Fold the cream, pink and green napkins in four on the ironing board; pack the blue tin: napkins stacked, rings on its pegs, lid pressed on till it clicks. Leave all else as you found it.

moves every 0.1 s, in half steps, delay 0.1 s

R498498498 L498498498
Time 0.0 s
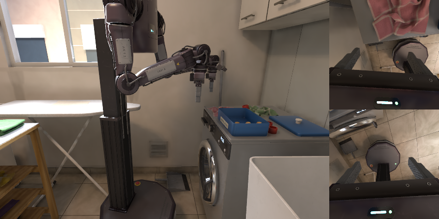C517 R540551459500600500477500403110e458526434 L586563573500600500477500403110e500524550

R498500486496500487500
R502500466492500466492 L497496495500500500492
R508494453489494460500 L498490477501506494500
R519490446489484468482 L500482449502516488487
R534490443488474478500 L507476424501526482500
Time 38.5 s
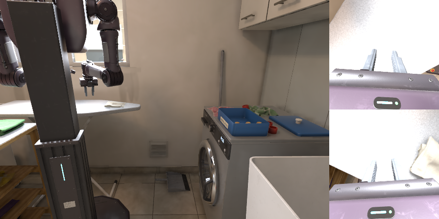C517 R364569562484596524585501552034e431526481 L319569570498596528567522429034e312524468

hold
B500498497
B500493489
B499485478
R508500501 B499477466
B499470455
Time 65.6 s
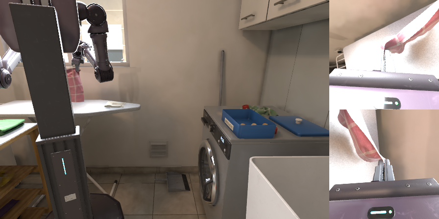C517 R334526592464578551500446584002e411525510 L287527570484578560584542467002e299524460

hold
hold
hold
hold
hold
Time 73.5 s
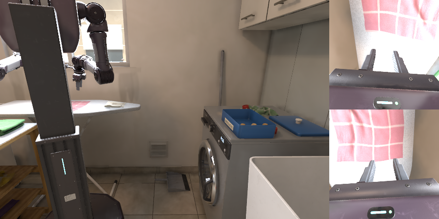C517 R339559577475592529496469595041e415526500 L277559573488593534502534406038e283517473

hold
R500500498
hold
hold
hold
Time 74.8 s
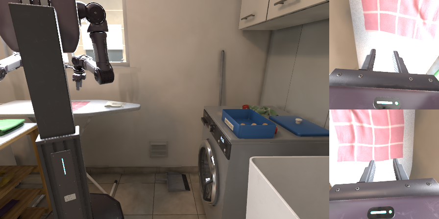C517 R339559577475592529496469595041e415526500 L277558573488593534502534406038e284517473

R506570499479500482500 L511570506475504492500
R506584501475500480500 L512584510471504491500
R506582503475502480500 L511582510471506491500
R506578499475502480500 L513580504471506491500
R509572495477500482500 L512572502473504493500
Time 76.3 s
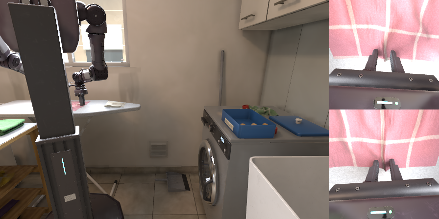C517 R341592577500600500495500600024e402523514 L281592576499600500501500400028e286503497

R502506498500504500490 L501506496500496498490
L501506496500496500490
R502506498500502500491 L503506494500496500491
R502508498500504500493 L503506496500496500491
L503506496500498500491
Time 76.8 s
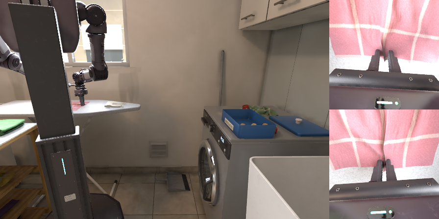C517 R341592578500600500498500600007e402523514 L281592576499600500504500400016e286504497

L503506496500500500495
hold
hold
hold
hold
hold
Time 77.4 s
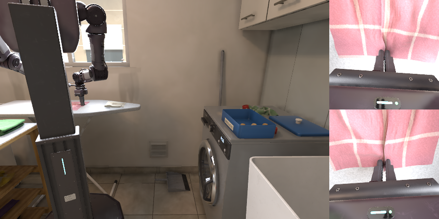C517 R341592578500600500499500600007e402523514 L281592576499600500504500400002e286504497

R503504496500498500500 L503504494
R503502496500496500500 L503500494498502498500
R502500498 L503498494
R503494496 L503492494500502500500
R503472496 L501472494
R501448496504500501495 L501448496504500501500
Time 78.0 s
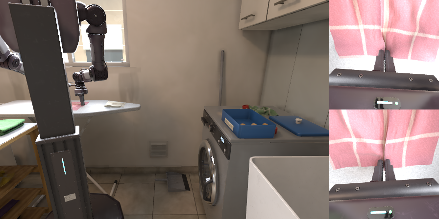C517 R341591578500600500497500600005e402524513 L281591576500600500502500400002e286504497

R500430498515500509500 L500428498514500502500
R502420498526498515500 L501418496525502506500
R505414497532498517500 L501412496531504509500
R506414499532498517500 L506412499531504509500
R515422509530500517500 L513422508529504511500
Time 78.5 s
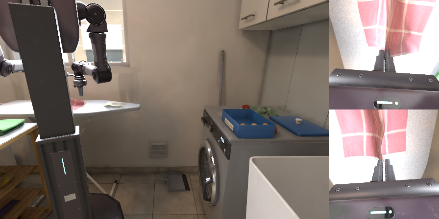C517 R342571577489597519497480598005e410526505 L281570576494598519500519402002e284512485

R524434516528500513500 L523434520526506513500
R536450524519502505500 L539450531517512517500
R531472519510504500500 L533472524506510513500
R515492509 L514490511
hold
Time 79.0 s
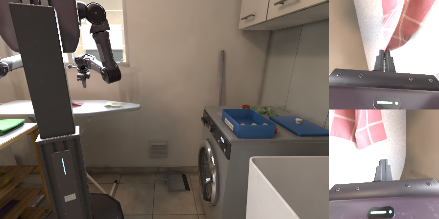C517 R348557582483591537501463593000e423525504 L287557581485593535490534406002e282513480

hold
hold
hold
hold
hold
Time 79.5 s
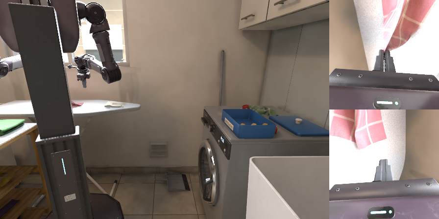C517 R348557582483591537501463593000e424525504 L287557581485593535490534406002e282513480

hold
hold
hold
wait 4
R486524487486500502514
R472552475473500504528
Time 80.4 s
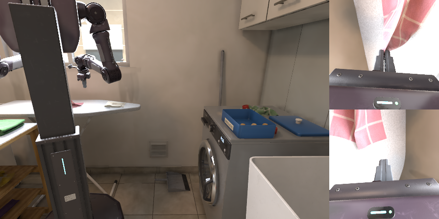C517 R348557582483591537501463593000e424525504 L287557581485593535490534406002e282513481

R463562469467498505500
R463562469467498503540
R465560470467498503540
R470554473469500503533
R481532481481500503500
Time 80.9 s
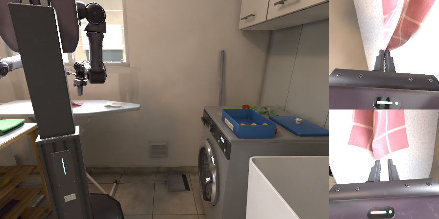C517 R339573575480598508500491600023e402525499 L287557581485593535491534406002e282513481

R495510493
hold
R502498498500500500500
hold
hold
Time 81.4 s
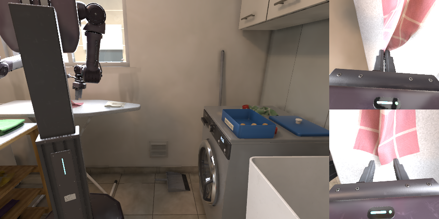C517 R337578573479598500500500600042e397525499 L287557581485593535490534406002e282513480

R500522498500500486500
R500544498501500472500
R504548499501500472500
R504542501500500478500
R502536498
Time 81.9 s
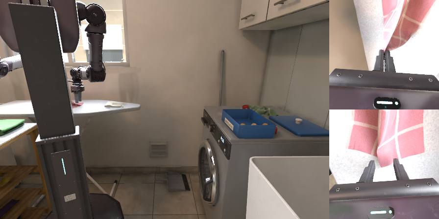C517 R336585573494600500500500600042e401524508 L287557581485593535491534406002e282513480

R502528498500500498492
R502514498500498500500
R502502500500498500483
R500500502500498500500
R500500502500498500490
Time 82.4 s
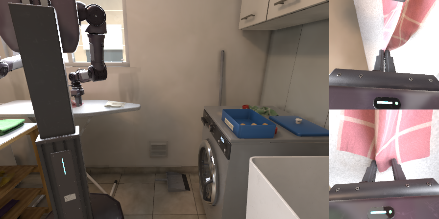C517 R337592573500600500499500600026e401524512 L287557581485593535490534406002e282513480

R502498502500496500500
R502498502500496500492
R502498502
R502500502500498500495
R502500502500496500495
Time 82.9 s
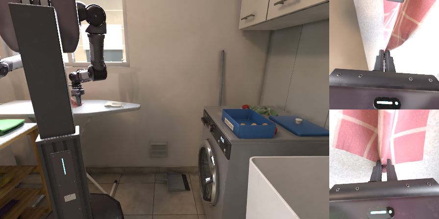C517 R337592574500600500497500600010e401523513 L287557581485593535490534406002e282513480

R502500502
hold
hold
hold
hold
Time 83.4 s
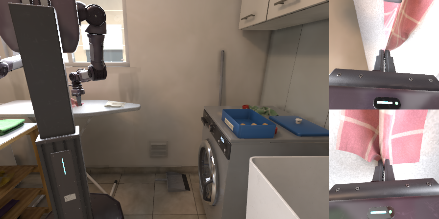C517 R336592575500600500495500600003e400523514 L287557581485593535490534406002e282513480

hold
hold
hold
R502482498
R504460499502500502500
R508446499509500506500
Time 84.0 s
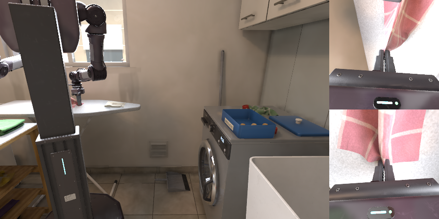C517 R337589575500600500495500600003e400523514 L287557581485593535491534406002e282513480

R516440503515502509500
R524436504520504512500
R525432506524506514500
R527430507526506515500
R527430507526506515500
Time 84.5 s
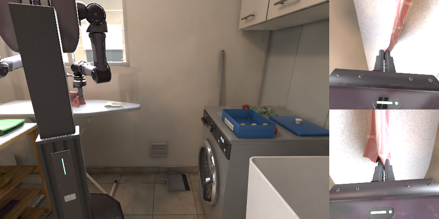C517 R342572577490598517499483598003e409525505 L287557581485593535491534406002e282513480

R527432507524506514500
R525436506522506512500
R516460503515504509500
R506486499
hold
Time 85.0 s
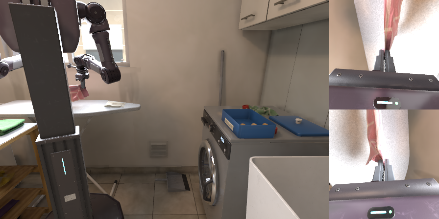C517 R347557578480591535506465593003e423525501 L288557581486593535490534406002e282513481

hold
hold
hold
hold
hold
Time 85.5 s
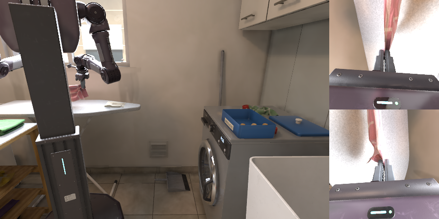C517 R347557578480591535506465593003e424525501 L288557581486593535490534406002e282513481

hold
hold
hold
hold
hold
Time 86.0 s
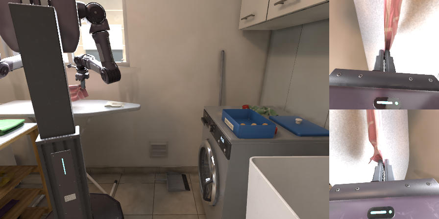C517 R347557578480591535506465593003e424525501 L288557581486593535490534406002e282513481

hold
hold
hold
hold
hold
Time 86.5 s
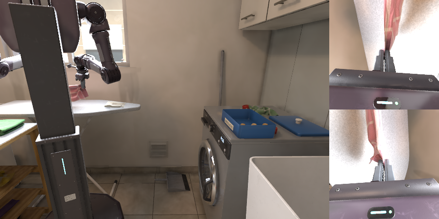C517 R347557578480591535506465593003e424525501 L288557581486593535490534406002e282513481

hold
hold
hold
R510500502500500498500 L500496500501500504500
R531492519505502495500 L521490518502506512500
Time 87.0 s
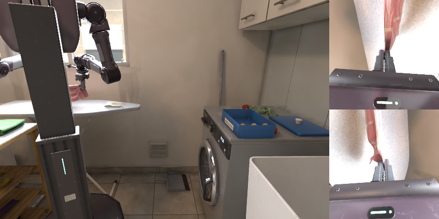C517 R347557578480591535506465593003e424525501 L288557581486593535490534406002e282513481

R556484540508504491500 L546482540503512521500
R570482552510504489500 L558478550502514527500
R572482553510504488500 L558480550504514527500
R569484548510504488500 L555482548504514527500
R560488541510504489500 L546486538504514523500
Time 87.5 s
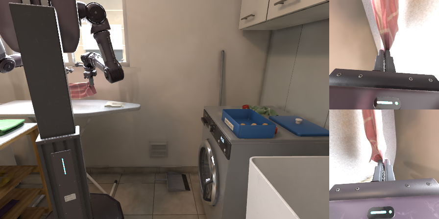C517 R361553590488589543506457590003e428524503 L302553593473588539473532409002e283507491

R544502518510504489500 L530502515510508504500
R525520494510504488500 L513522492513502482500
R510536475510506488500 L498538473515498470500
R502544466510506489500 L492544464516496464500
R500550462510504491500 L491548458516494464500
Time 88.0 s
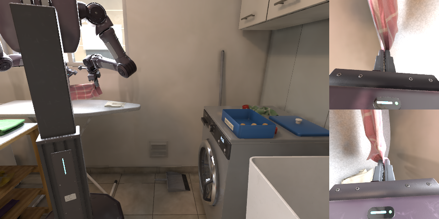C517 R368557591498585552504448585003e444517513 L309558594483585549473544414002e279505491

R503554460509504493500 L491550456516492468500
R503558458509504495500 L493552456513490474500
R503556456509502497500 L494554454512490480500
R502554454509500497500 L492552452511492484500
R502554454509500497500 L492550450510494489500
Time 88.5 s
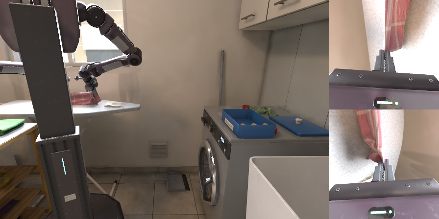C517 R368572580502581559504441581003e453501534 L308572583501581559492559419002e270510473

R502550454509502497500 L492548450509496495500
R502546454507502497500 L490546450506498499500
R501540456504500499500 L490538452506500501500
R501534456504500499500 L492534454
R503530458 L493530456502498500500
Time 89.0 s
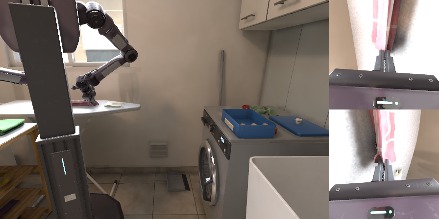C517 R367584567502577564504436577003e442496548 L308584570503577564496564423002e266511461

R502524464502500498521 L493526460500498500522
R502514476 L492514474
R504504490 L494504487
hold
R500498500
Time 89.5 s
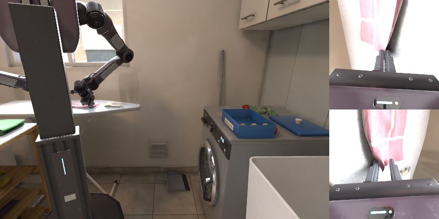C517 R368588560503576564504436576024e435497551 L307588563503577564496564423003e264510456

hold
L500498498
R500498498500500500500
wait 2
R499478482 L501476480
R497456469500498498500 L502456464500498498500
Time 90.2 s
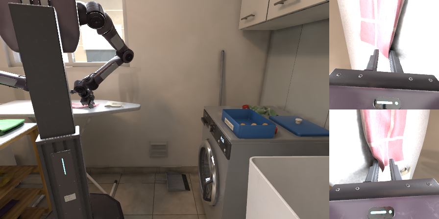C517 R367588561503577564504436576024e435497551 L307588563502577564496564423024e264510456

R487450484499484494500 L508452465497486491500
R478458509496470487504 L518460475495472483504
R470464535495458483500 L530464489492460476500
R467470551493450481507 L539470496489454472506
R466470559493446479500 L541470499489452470500
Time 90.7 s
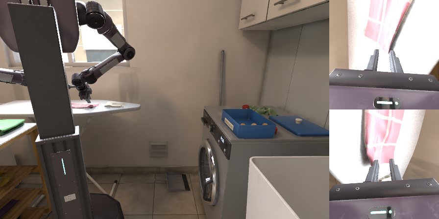C517 R362577561497578562482438577028e439493552 L310577556500579561519560422024e264510449

R466470559495446479500 L539470498489450470505
R463468561495444479500 L539470496487448469500
R463468563493444479504 L539470496487448469500
R463466563493444479500 L541470497489450470500
R463466561494444477503 L541470497489450468504
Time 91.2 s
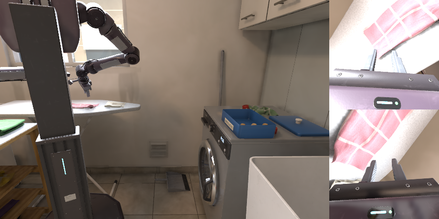C517 R352569577483584552434451557035e448500540 L321569557497586551568539438033e281520449

R463466561494444477500e439504536 L541470497489448468500
R464466559494444477500 L541468497489448470503
R466466559494444477500 L541468497489448470500
R466468555494444477500 L541470495489450468500
R478476535494462485500 L529478497491466478500
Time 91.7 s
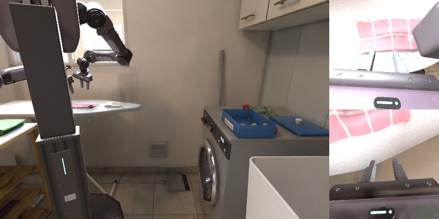C517 R342561594478591536405471515038e432500549 L333561557501591541597508478040e299525451

R492490511497486493503
R498498498
hold
L501498496
hold
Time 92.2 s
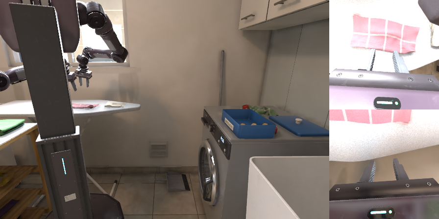C517 R339558599479593530402479499041e425497554 L337558556504592538600498493040e303526452

hold
hold
L498498498
hold
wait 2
R499498496 L499500496
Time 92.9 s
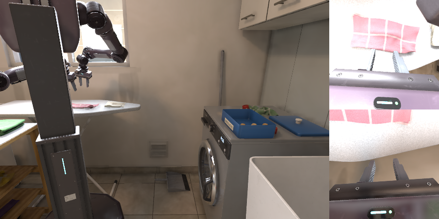C517 R339558599479593530402479500041e425497554 L337558556504592538600498492040e303526452

hold
hold
R513504474495522505500 L484504501499520508500
R526510452490544511500 L467510503497542516500
R532514444488552510500 L463514502497552520500
R532514444488552510500 L464514500497552520500
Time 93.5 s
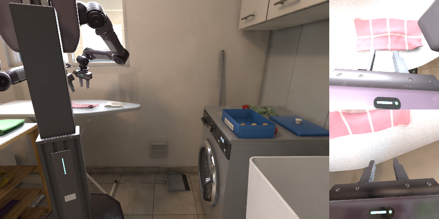C517 R343560593481594530406474521041e428500551 L332560557505593536596506472040e305526451

R530514444488552512500 L461514504499550520500
R529514446488554512500e518514479 L461514504499550520503
R529514446486554510500e523496496 L461514504496552522500
R529514446486552510500e527480509 L463512504496552522500
R531512446486552510500e530472513 L463512504497550520500
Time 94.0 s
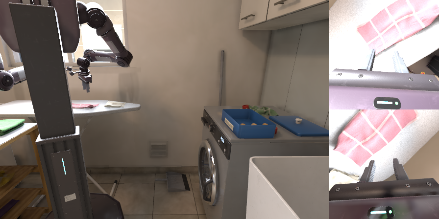C517 R352564578485595526431471567041e434504545 L322564558503595531568521430041e307526453

R532514444486552512503e531472511 L463514502497550520500
R530514444488552512500e529474509 L463512504497550520500
R530512444488552510500e527486496 L461512504497550520500
R530512444486554510500e525500482 L461512504497550520500
R530514442486554512500 L461514504497550520500
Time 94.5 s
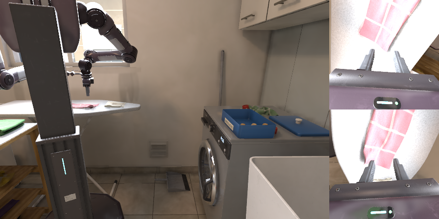C517 R361568564487597522475476594044e443497546 L312568560498596527523527406043e304525458

R528514444486552512500 L461512504499550520500
R527512450488548510500 L465510504499548518500
R516508466493530505500 L476506500498530512500
R504502487498510502500
hold
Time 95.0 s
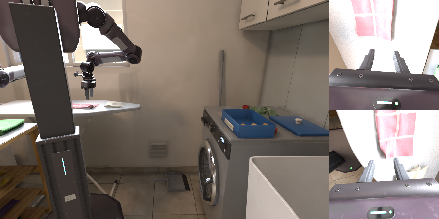C517 R367571552487598517514485598044e451498539 L303571561494596526483525405043e296524461

L500500498
R500504502498500500500
R501526520491498492500
R501552543484496487497
R501564553482494485500
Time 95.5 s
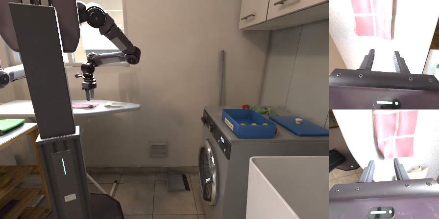C517 R367575556490599512513489599044e449499540 L303571561494596526483525405043e296524461

R502562551482496485500
R501550533488498490500
R502538514495498495500
R504530503498498498500
R502524498500500498491
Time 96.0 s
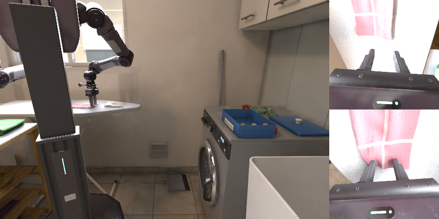C517 R367590566500600500509500600041e437503544 L303571561494596526483525405043e296524461

R498514498
R498504500500502500490
R500506500500504500490
R502506502502504500493
R502506500502504500500
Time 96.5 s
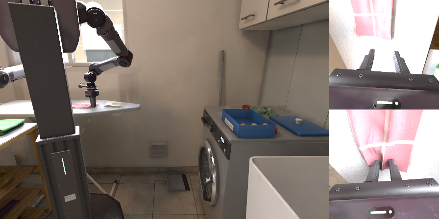C517 R367592566500600499511501599016e436504544 L303571561494596526483525405043e296524461

R502504500502504500492
R502504500502504498492
R502504498502504498495
R502504498502504500500
hold
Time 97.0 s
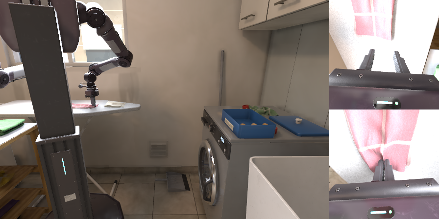C517 R367592566500600500514500599002e436504544 L303571561494596526483525405043e296524461

hold
hold
R504498503
R503492509500498498500
R502490514
R499492518
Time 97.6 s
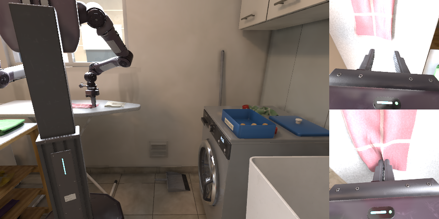C517 R367591567500600500513500599002e436504544 L303571561494596526483525405043e296524461

R501496520
R501496520502500500522
R500496512
R500492502500500500534
R501478496
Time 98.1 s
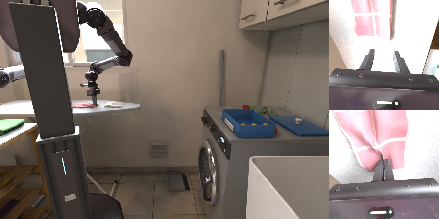C517 R367590572500600500513500599002e435503546 L303571561494596526483525405043e296524461

R501462494500500502539e506484515
R501460484501500504500e519474517
R501466470501500506515e529474511
R503472458500500510500e537482496
R504476452502500512500
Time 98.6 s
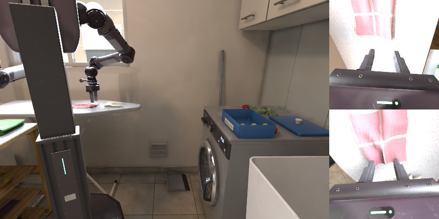C517 R367582568496600501513500599043e439498548 L303571561494596526483525405043e296524461

R503476448502500514500
R502478452502500512500
R501486470501500508500
hold
hold
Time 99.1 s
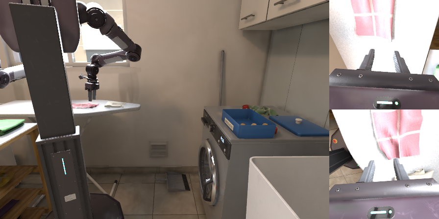C517 R369577558486599502513500599043e450495543 L303571561494596526483525405043e296524461

hold
hold
hold
R497510495501496494500 L503520494488494498500
R495522495500490486497 L505544493475488494497
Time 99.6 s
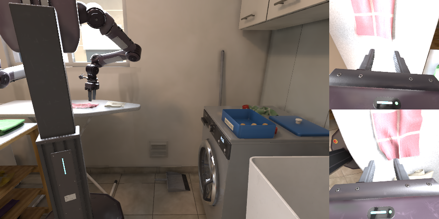C517 R369577558487599502513500599043e450495543 L303572561494597525484524404043e296524461

R494528497499490484500 L509552493471486491500
R494530497499490484500e454512519 L509548493473486493500
R494528497500492488500e463506516 L507542493478490496500
R497526495499496494500 L503534492488494498500
R501526494498498498500 L503530494496498497500
